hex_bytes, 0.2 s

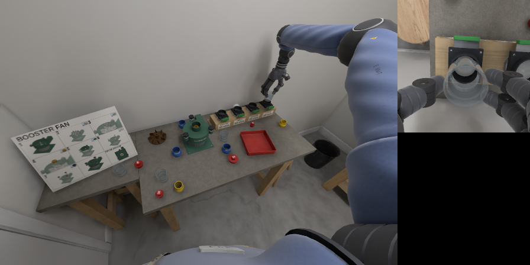R 492 562 907, -1 100 1, -94 0 -35, 47, tips 0 -34 176, 15 36 178, -15 34 178. Base. Camera 1536, 0 73 69, 100 0 0

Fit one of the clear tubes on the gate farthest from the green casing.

80980380B800800800C9A800800800800800800800800800800800800
